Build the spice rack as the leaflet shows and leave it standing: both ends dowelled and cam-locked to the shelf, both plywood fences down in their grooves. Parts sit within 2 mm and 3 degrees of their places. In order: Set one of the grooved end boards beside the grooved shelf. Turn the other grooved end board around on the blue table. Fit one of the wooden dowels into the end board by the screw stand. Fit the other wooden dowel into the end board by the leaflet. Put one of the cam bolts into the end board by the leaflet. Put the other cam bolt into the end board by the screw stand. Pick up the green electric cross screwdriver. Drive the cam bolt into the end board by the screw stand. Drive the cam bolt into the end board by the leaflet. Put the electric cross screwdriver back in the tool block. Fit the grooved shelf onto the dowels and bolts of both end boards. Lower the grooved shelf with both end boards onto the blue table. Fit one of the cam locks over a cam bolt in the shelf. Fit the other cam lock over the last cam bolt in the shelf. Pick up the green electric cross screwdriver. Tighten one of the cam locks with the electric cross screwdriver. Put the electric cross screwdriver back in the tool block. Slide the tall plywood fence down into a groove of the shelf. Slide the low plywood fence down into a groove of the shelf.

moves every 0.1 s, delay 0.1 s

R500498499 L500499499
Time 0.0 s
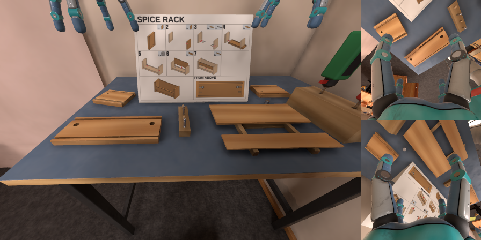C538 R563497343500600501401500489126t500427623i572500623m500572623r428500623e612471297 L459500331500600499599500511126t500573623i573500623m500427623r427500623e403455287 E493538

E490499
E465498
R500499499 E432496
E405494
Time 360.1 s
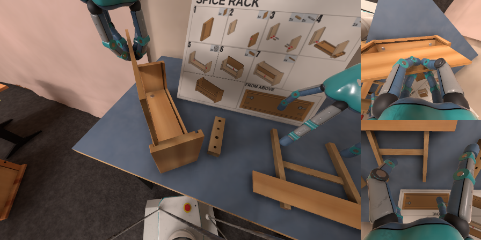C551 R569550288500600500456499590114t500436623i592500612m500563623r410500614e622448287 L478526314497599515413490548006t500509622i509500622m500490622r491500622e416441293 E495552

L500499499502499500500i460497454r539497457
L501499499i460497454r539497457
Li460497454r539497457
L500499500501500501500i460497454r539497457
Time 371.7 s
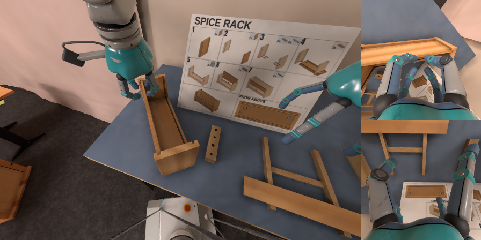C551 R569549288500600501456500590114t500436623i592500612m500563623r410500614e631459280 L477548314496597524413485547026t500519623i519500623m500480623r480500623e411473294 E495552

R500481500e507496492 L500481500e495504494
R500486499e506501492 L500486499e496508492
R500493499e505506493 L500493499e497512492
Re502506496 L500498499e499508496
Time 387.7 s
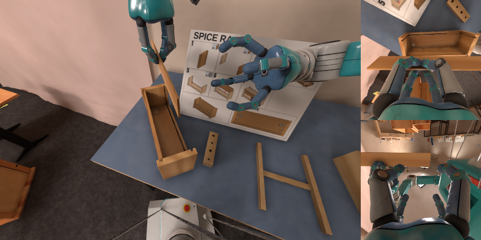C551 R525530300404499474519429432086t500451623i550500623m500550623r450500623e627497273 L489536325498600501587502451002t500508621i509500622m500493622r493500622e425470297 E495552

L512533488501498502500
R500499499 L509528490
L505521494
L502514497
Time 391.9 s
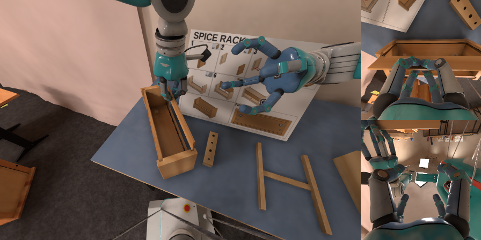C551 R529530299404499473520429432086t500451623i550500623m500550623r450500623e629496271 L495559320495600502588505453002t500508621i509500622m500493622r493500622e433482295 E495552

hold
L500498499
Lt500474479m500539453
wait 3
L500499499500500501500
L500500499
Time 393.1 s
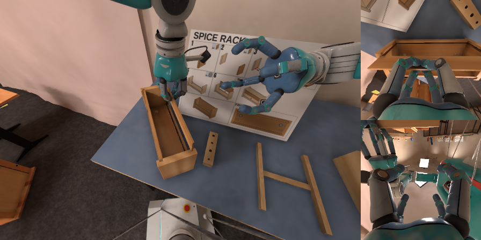C551 R529530299404499473520429432086t500451623i550500623m500550623r450500623e629496271 L495560320495600502588506453002t500508621i509500622m500493622r493500622e433483295 E495552

L500502499
hold
hold
hold
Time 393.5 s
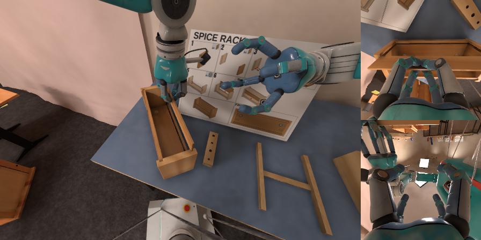C551 R529530299404499473520429432086t500451623i550500623m500550623r450500623e629496271 L495561320495600502588506453002t500508621i509500622m500493622r493500622e434483294 E495552

L500504499
L500511499
L500518499
L500522499t500474480i461500456m500539452
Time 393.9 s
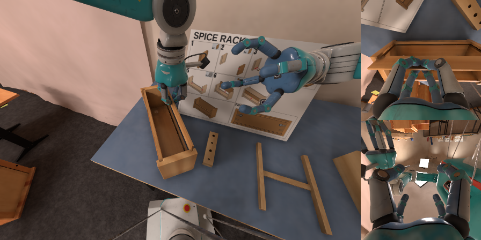C551 R528530299404499473520429432086t500451623i550500623m500550623r450500623e629496271 L495564320495600502588506453002t500508621i509500622m500493622r493500622e434485294 E495552

L500526499
L500529499
L500529499
L500526499
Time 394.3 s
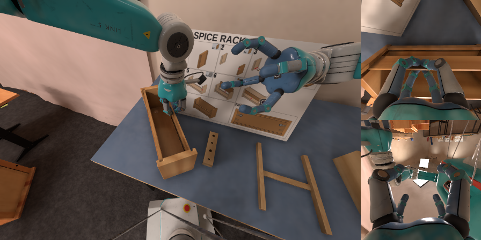C551 R528530299404499473520429432086t500451623i550500623m500550623r450500623e629496271 L495577320495600502588506453002t500508621i509500622m500493622r493500622e438492291 E495552

L500517499
L500508499
L500504499
L500504499
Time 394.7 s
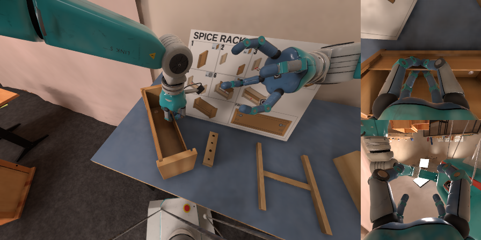C551 R529530299404499473520429432086t500451623i550500623m500550623r450500623e629496271 L495584320495600502588506453002t500508621i509500622m500493622r493500622e441497289 E495552

L500503499
L500503499
hold
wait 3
R500499500
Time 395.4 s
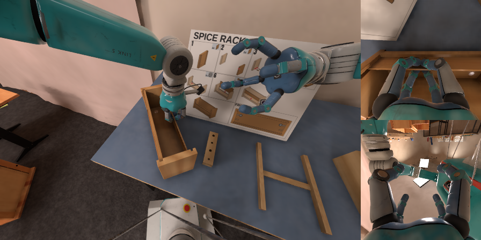C551 R528530299404499473520429432086t500451623i550500623m500550623r450500623e629496271 L495584320495600502588506453002t500508621i509500622m500493622r493500622e441497289 E495552

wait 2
L500502499t500486491i475500481m501526479r524500483
L500501499t500499500i499500500m500501500r501500500
Lt500501500i501500500m500499500r499500500
Lt500503500i503500500m500497500r497500500
L499501499t500503499i504500499m500497499r497500499
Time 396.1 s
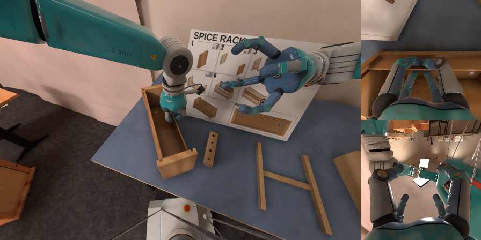C551 R528530299404499473520429432086t500451623i550500623m500550623r450500623e629496271 L495584320495600502588506453006t500510622i510500622m500491623r491500623e441497289 E495552

Lt500507500i507500500m500492499r491500499
Lt500509501i508500501m500490500r490500500
Li506500501
Lt500502501i503500501m500496501r496500501
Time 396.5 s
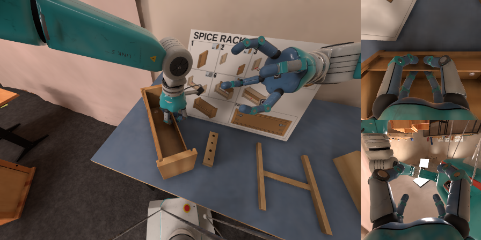C551 R528530299404499473520429432086t500451623i550500623m500550623r450500623e629496271 L495585320495600502588506453021t500518622i517500622m500483622r483500622e441497288 E495552

hold
L500497500
L500490500
L500482499
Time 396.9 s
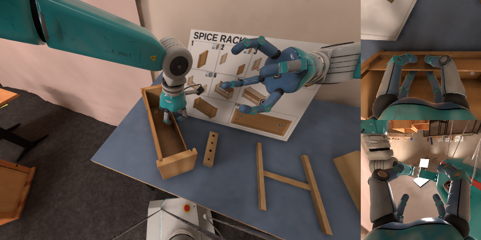C551 R528530299404499473520429432086t500451623i550500623m500550623r450500623e629496271 L495584320495600502588506453024t500519623i519500623m500481623r481500623e441497289 E495552

L501474499
L501466499
L500455499
L499448499
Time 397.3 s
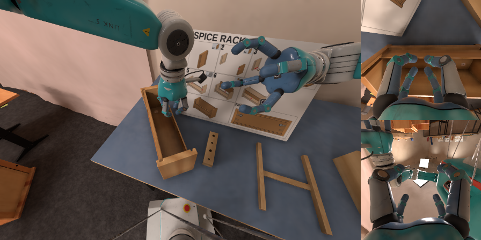C551 R528530299404499473520429432086t500451623i550500623m500550623r450500623e629496271 L495572320495600502588506453024t500518623i519500623m500481623r481500623e437491292 E495552

L494446497
L486449496
L477451495
L471455493500500500500
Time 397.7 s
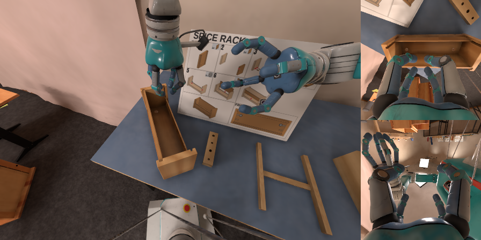C551 R528530299404499473520429432086t500451623i550500623m500550623r450500623e629496271 L491549319495600502588506453024t500518623i519500623m500481623r481500623e429477296 E495552

L475466493
L482477495
L490486498
L496494499
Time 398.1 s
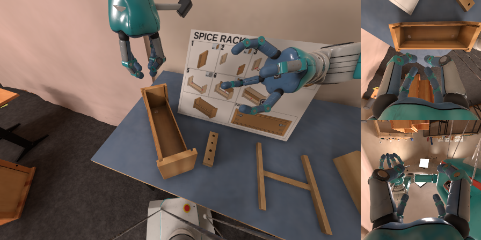C551 R528530299404499473520429432086t500451623i550500623m500550623r450500623e629496271 L481536317495600503588506453024t500518623i519500623m500481623r481500623e416468296 E495552

L499498499
hold
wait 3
E492496
E468483
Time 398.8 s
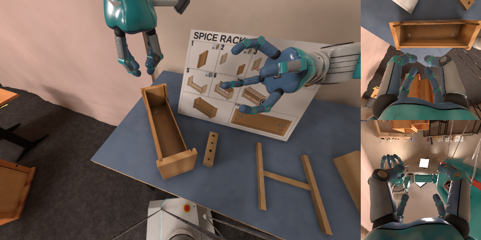C551 R528530299404499473520429432086t500451623i550500623m500550623r450500623e629496271 L480536317495600502588506453024t500518623i519500623m500481623r481500623e415467295 E495552

E435465
E405449
E390440
E394442
